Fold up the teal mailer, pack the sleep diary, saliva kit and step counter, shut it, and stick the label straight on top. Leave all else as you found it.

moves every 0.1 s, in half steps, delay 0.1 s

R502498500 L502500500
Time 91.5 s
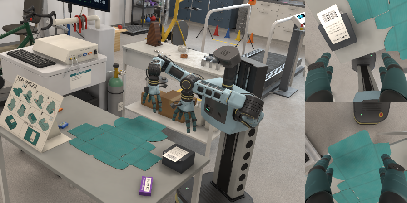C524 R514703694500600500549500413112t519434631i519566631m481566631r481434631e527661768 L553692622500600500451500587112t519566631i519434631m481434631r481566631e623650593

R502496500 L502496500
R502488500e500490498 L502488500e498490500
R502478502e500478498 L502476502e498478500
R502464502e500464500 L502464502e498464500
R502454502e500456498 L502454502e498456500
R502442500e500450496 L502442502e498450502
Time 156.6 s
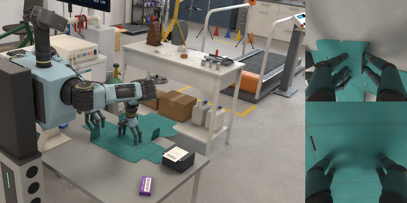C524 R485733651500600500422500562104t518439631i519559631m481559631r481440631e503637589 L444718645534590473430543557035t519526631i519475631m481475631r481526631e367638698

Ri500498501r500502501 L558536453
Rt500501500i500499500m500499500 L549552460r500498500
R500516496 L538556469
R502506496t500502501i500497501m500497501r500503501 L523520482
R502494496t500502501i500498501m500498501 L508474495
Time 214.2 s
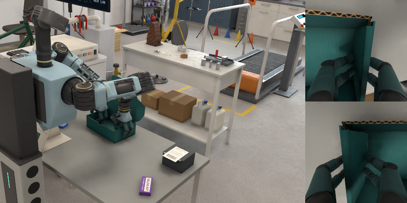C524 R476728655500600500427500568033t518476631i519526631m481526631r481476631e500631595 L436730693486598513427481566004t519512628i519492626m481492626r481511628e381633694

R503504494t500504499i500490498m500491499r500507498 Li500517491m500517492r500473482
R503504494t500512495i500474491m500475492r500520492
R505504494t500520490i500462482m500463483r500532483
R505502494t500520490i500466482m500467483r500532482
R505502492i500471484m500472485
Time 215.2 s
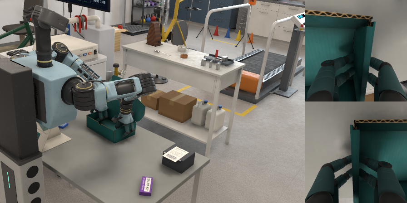C524 R478730653500600500427500568003t518491628i519510628m481510627r481491628e501631594 L436730693486598513427481566004t519512628i519492626m481492626r481511628e381633694

R500502498
hold
hold
R500506498t500513494i500478488m500480489r500524486
R500512498t500511495i500480490m500481491r500522487
R500516498t500510495i500482490m500483491r500521488e502524498 Le504502500
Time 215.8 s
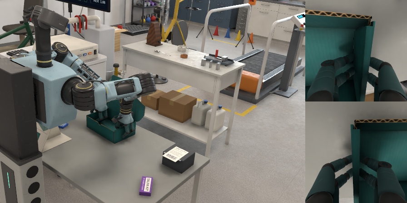C524 R478730653500600500427500568003t518491628i519510628m481510627r481491628e501632594 L436730693486598513427481566004t519512628i519492626m481492626r481511628e381633694

R500522498i500483491m500484492r500520488e502528496
R500524498i500482491m500483492r500519490e502526496
R500526498t500509496i500483492m500484492
Rr500518491
hold
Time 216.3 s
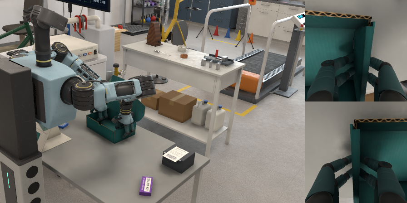C524 R478730653501600500427500568003t518490627i519510627m481510627r481491628e501634593 L436730693486598513427481566004t519512627i519492626m481492626r481511628e381633694

hold
hold
Ri500484492m500485493 Lt500485492i500516492r500472481
R500516498t500505498i500491496m500492496r500510495 Lt500491496i500509496m500510496r500483491
R500502498t500501500i500499500m500499500r500501500 Lt500499500i500501500m500501500r500498500
R500494498t500498500i500502500m500502500r500498500 Lt500502500i500498500m500498500r500502500
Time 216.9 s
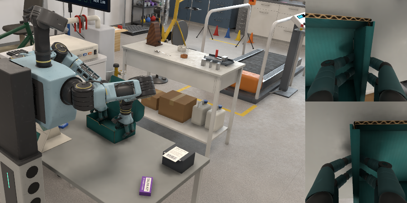C524 R478730653500600500427500568005t518489627i519511627m481511627r481489628e501634593 L436730693486598513427481566006t519513628i519491627m481491627r481512629e381633694

R500494498t500496500i500504500m500504500r500496500 Lt500504500i500496500m500496500r500504500
Rt500489501i500510501m500510501r500488501 Lt500510501i500488502m500488502r500511501
Rt500480503i500522503m500522503r500478502 Lt500520502i500476503m500477503r500520501
R498482498t500482503i500519503m500519504r500481503 L498484498t500516502i500479503m500478503r500518502
R498454498t500487502 L498454498t500511502i500485503m500485503
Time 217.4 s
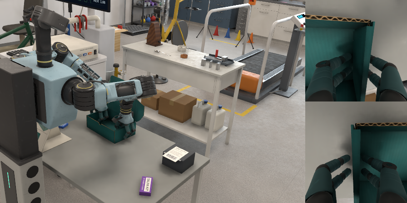C524 R479728653500600500427500568043t518470630i519530630m481530630r481470630e502633592 L436729693486598513427481566044t519531630i519471630m481470630r481530630e381632694

R498440498r500494501 L498440498r500506501
R498454496 L498452498i500497501
Rm500502500r500498500 Lt500501500
Ri500501500 Li500499500
R500500500t500499500
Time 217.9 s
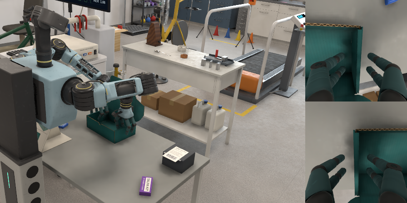C524 R478721653500600500427500568050t518467631i519533631m481534631r481467631e503630590 L436721693486598513427481566051t519534631i519467631m481466631r481534631e378628695

R500500500
R500496498 L498496498
R498482498e498482502 L498484498e506482498
R498466498e498464502 L498466498e504464498
R498448498e498452502 L500448498e504450500
